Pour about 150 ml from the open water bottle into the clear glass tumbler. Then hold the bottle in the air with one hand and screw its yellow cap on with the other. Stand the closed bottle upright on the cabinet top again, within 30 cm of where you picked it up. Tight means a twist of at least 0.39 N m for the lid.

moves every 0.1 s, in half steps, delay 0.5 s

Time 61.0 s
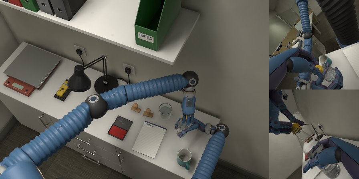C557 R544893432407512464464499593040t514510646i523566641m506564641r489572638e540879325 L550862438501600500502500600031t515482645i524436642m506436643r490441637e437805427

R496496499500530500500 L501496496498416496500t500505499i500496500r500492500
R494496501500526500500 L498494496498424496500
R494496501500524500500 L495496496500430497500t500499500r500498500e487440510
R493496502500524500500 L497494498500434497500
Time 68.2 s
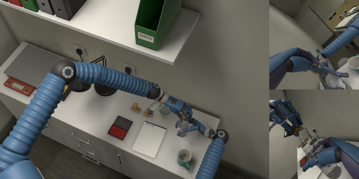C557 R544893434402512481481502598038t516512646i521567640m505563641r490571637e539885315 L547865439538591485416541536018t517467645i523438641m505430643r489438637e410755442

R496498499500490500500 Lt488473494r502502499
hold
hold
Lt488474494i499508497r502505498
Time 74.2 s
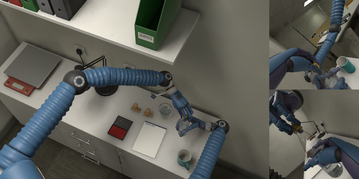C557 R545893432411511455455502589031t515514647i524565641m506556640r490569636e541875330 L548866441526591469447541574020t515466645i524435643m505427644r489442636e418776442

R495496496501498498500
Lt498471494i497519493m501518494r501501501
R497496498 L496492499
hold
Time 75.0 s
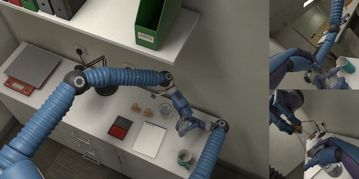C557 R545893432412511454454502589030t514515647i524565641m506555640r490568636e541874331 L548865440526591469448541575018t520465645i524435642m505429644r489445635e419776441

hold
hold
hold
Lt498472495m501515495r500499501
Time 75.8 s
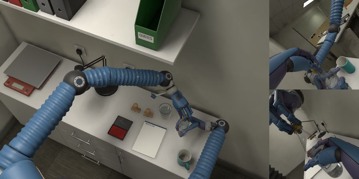C557 R545893432412512454454502589030t514515647i524565641m506555640r490568636e541874331 L548865440526591469448541575017t521465645i524436642m505429644r489446636e419776441

Lt499500500i499500499m500499499r500498500
R497496500 L496494499500498500500i499500499m500499499r500497500e504522501
R496496505507508501500 L496494499500486500500t498506500i499496499m500496499r500493500e486516512
R494496511511518499500 L495494496498474499500t495517500i499492499m501494498r501487501e463512522
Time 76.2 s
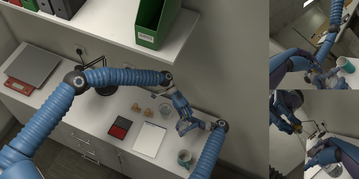C557 R545893432412512454453502588030t514515647i524565641m506555640r490568636e541875331 L548865441526591469448540575021t522467645i524434643m505428645r489446636e418777442

R492498507508524499500 L494494495498466499500t493524499i499489500m501491498r501479502e456512527
R493496502504528498500 L495494494498464499500t495520498i499488499m501492498r501481501
R496494499503530500500 L498494493498464499500t498510499i500495500m501497500r500490501
R496494499502532501500 L498498493497466500500i500501500m500501500r500499500
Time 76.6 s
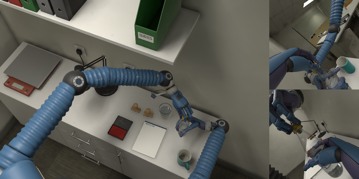C557 R545893432412512453453502588030t514515647i524565641m506555640r490568636e541874331 L548865440526592469448540575024t522468645i524432643m505426644r489445635e417778442

R493496499500532500500 L496498495497466500500t500501500i500504501m500503500
R493496499500530500500e491532450 L496496495500464500500i500504501m500503500
R494494501500530500500 L496494495500464500500i500503500m500503500
R494494501500530500500 L496496495500466500500m500503500
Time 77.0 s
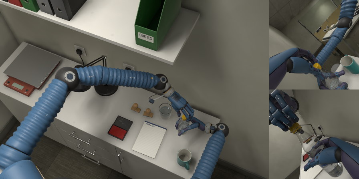C557 R544894434406515468468497595030t513515647i524564641m506555640r490568636e540879324 L548864440532591475433541561056t516490644i523420642m506417642r490424637e407776448

R493494502500530500500 L496496495498466499500m500503500
R494496501500528500500 L496494495498466499500m500503500
R494496501501526498500 L496496495500466500500
R494494501501526498500 L499496494500470500500
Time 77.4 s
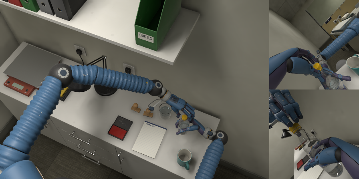C557 R543894436401514493492497600030t513515647i524564641m506555640r490568636e537889308 L548865440538591484417541539057t515493644i523422643m506419642r490423637e400772451

R494496501500524500500 L499496494500472500500
R496496499500520500500 L498496496500476500500
R497494500
L497496498500496500500
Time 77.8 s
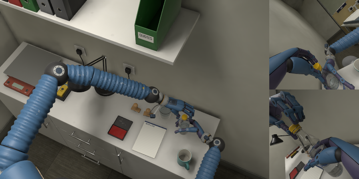C557 R543894438402515513513497599030t513515647i524564641m506555640r490568636e532895299 L548865439541591493410541516055t515493644i523424642m506423642r490423637e397770452

hold
hold
hold
hold
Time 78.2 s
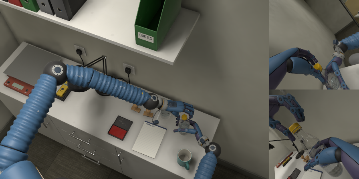C557 R542894439405515528528497596030t513515647i524564641m506555640r490568636e529898293 L549865439541591500409541500055t515493644i523424642m506424642r490423637e397770452

R497496498501502498500
hold
Lt499498500i500502500m500502500r500502500
L492498497t499495500i500505500m500505500r500504500
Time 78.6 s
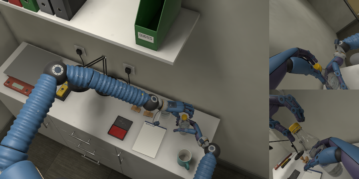C557 R542894439405514529529497596030t513515647i524564641m506555640r490568636e529898293 L549865439541591500409541498055t515493644i523424642m506424642r490423637e397770452

L492500494r500504500
L494498495t500495500i500505500m500505500r500504500
Lt500495500i500505500m500505500r500504500
Lt500495500i500505500m500505500r499504500
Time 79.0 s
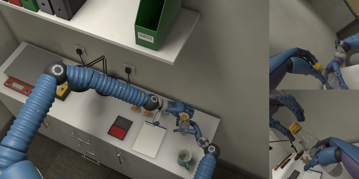C557 R542894439406515530530497595030t513515647i524564641m506555640r490568636e528899293 L549865439541591500409541498055t515493644i523424642m506424642r490423637e397770452

Lt500495500i500505500m500505500r499504500
Lt500499500i501500500m501500500r500504500
Lt500491501i500505499m500502499r500506500
Lt501478500i499511496m500506497
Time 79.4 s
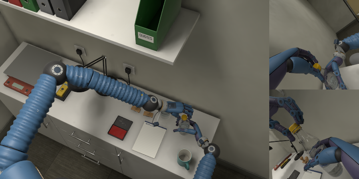C557 R542894439406515530529497595030t513515647i524564641m506555640r490568636e528899293 L548865438541591500409541498042t515487644i523430642m506430642r490428637e396770452

Lt502465498i498518494m499510496
Lt501474498i498516494
Lt501485499i498514495
hold
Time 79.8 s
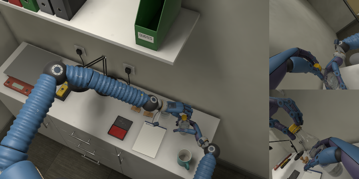C557 R542894439406515530529497596030t513515647i524564641m506555640r490568636e528899293 L548865438541591500409541498035t515483644i523433642m506433643r489433637e396770452

hold
Li498513496
hold
hold
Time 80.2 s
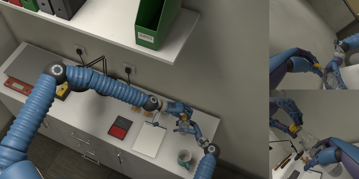C557 R542894439406514530529497596030t513515647i524564641m506555640r490568636e528899293 L548865438541591500409541498026t515474645i524433642m505431642r489437637e396770452

R498494499501496498500 L497496500500504500500
R498494499501484498500 L496496502502518501500
R500496497500476497500 L498496503502530501500
R502496497500472497500 L498498503502536501500t500481499i498515495m501509497
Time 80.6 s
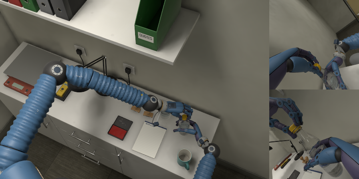C557 R542894439406514530529497596030t513515647i524564641m506555640r490568636e528899293 L548865438541591500409541498027t515475645i523434642m505432642r489437637e396770452

R502494497500470497500 L498498503502538501500t498476498i498517494m501509497
R500494497500468497500 L498496503502538501500t495473497i498519493m501509497
R500494497500472497500 L498496503500534503500t493473497
R500494497500482497500 Lt490474497i499520493
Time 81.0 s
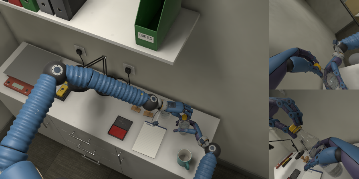C557 R542894439404514525525497597030t513515647i524564641m506555640r490568636e530897295 L548865438541591499409541503027t516475645i523433642m505433642r489437637e396770452

L497496498500508500500t489475497i499521493
R497494498500494497500 Lt490476497m502511496
hold
hold
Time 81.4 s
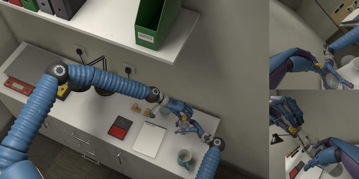C557 R543894437401515503502497600030t513514647i524564641m506555640r490568636e536891306 L548865439538592489413540530025t522473646i522432642m505435641r489437637e400769450

R497494498501492498500 L497496500500512500500t490476496i498517494
R500494497501486498500 L499496502502520501500
R498494499t502526499r500497500 L498496503502516501500i498514495m501513495
Li498509497m500515494r501505499
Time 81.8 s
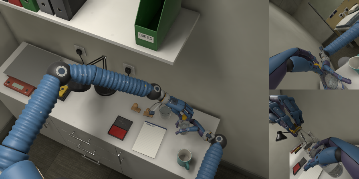C557 R543894436401516497497498600030t514514647i523564641m506555640r490568636e537889307 L548865439537592487415539534023t519472646i523435642m505433642r489437637e400769450

hold
R495494496502498497500r500496499
hold
R497496498502494497500 L498496503500508500500
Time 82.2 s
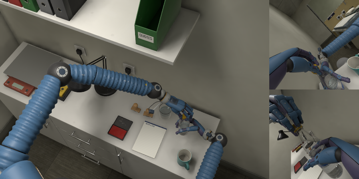C557 R543894436401516493493498600030t515514647i523565641m506555640r490568636e537888310 L548865439536592485417539539019t515470645i523440640m506431643r489437637e402769449

R497496498502488497500 L499498504500518500500
R497496498502488497500 L500496503500516500500i499508497m501516493r501503499
R497496498 L499496502
hold
